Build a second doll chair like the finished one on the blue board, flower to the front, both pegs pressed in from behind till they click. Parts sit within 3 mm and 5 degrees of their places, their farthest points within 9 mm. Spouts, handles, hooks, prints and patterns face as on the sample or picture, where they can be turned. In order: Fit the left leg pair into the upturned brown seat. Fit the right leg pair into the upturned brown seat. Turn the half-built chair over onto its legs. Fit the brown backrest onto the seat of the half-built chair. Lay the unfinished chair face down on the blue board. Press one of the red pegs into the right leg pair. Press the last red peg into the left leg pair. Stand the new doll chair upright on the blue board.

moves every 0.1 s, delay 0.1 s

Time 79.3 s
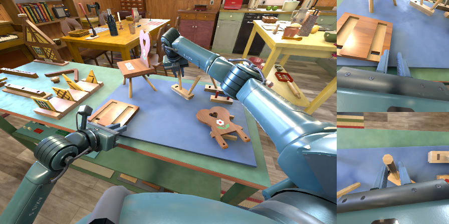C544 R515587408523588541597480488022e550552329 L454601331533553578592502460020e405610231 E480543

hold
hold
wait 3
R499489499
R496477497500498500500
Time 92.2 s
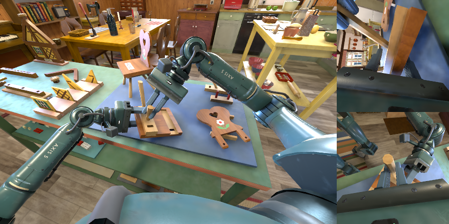C544 R483573319441571462421458545014e578571319 L481594337588533533468594490046e402596254 E480543

L500499500500500500460
hold
L500501500
hold
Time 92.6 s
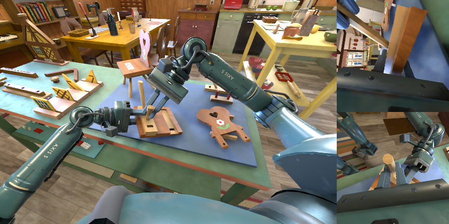C544 R483573319440571462421458545014e578571319 L481594337589533533469594490029e402596254 E480543

hold
R500499500
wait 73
R500500500500500499520
hold
hold
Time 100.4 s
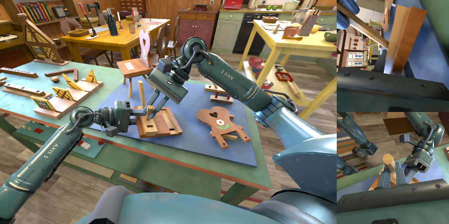C544 R483573319441571462421458545017e578571319 L481594337589533532469594490029e402596254 E480543

hold
hold
hold
R503496501
R508487503
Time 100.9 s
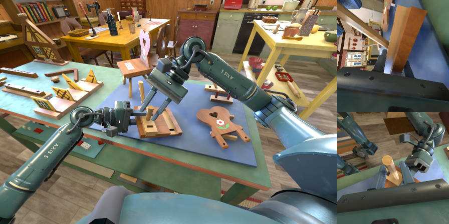C544 R483573319441571462421459545034e578571319 L481594337588534532468594490029e402596254 E480543

R516477506500501500513
R524469509500502499500
R529471514500505498500 L500495500
R532484520500511495500 L500486500499502499500
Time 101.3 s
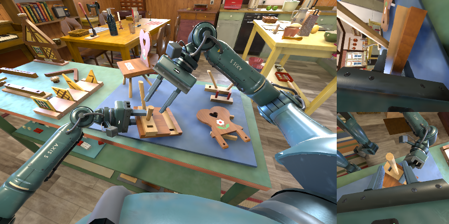C544 R490564321441572463421459546047e581566319 L481594337588534533468594490029e402595254 E480543

R533496524501515493500 L499483500496505499500
R531502525501516492500 L498488501492508499500
R530505525501516492500 L497492502489511499500
R531505525501517492500 L496494502488512499500
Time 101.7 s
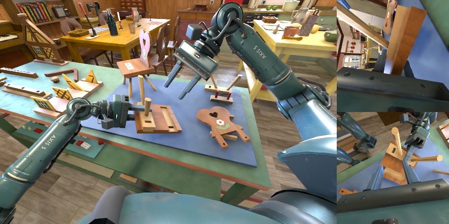C544 R504560331441577476429465561047e591561316 L481589337591535524468594486029e402592258 E480543

R532505525502517492500 L496494501488513499500
R531504524502516492500 L496494501488513499500
R531505525501516492500 L496494502488513499500
R532505525501517492500 L496494502488513499500
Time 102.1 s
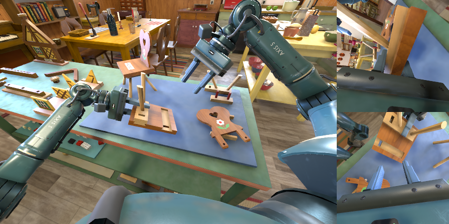C544 R518562342447584492443471577047e599557311 L479586338594535499466591475029e407585268 E480543

R532505524501517492500 L496495501490511499500
R532504524501517493500 L497496500492508499500
R532504524501516493500 L498497500495505500500
R532504524502516492500
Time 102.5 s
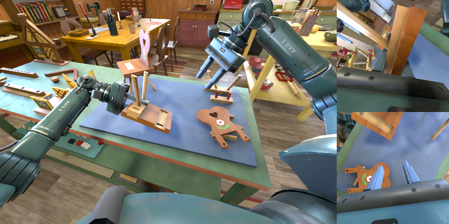C544 R532565353456590505461476589047e604554307 L477584338592532478462587467029e414577277 E480543

R532504523502517492500
R533504523501517492500
R533504524501517492500
R532504524501516492500
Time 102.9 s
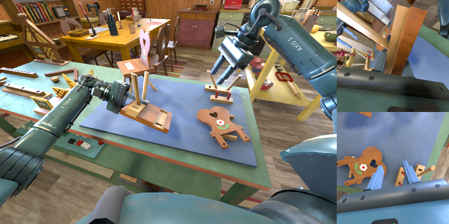C544 R546566363470594516482478596047e606552305 L477584338592532476461586467029e415576278 E480543

R532503523501516492500
R532503522502517492500
R533503523502517492500
R533504522501516492500 L500499500
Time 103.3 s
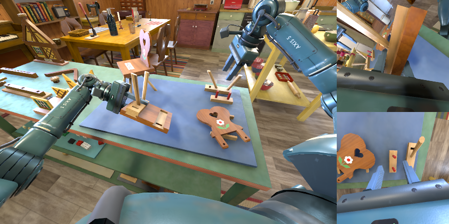C544 R561568373486596523505477597047e606551306 L477584338592532476461586467029e415576278 E480543

R533505522501516492500
R532506523502516492500
R527510520501513493500
R516516514501508496500
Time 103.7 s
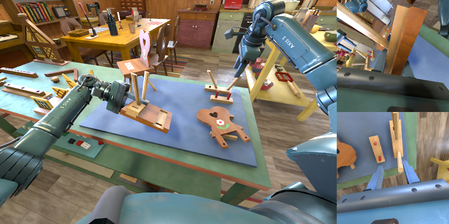C544 R576570383503597526526474593047e603550308 L477584338592532476461586467029e415576278 E480543

R507517508
R503510503
hold
hold
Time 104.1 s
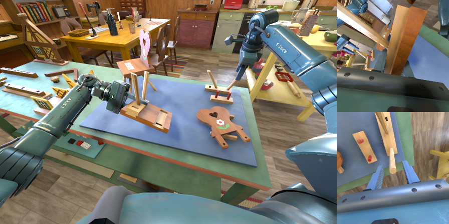C544 R580576387509596526531473591047e603552309 L477584338592532476461586467029e415576278 E480543

hold
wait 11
R501508501
R502517503500501500500
R502524505
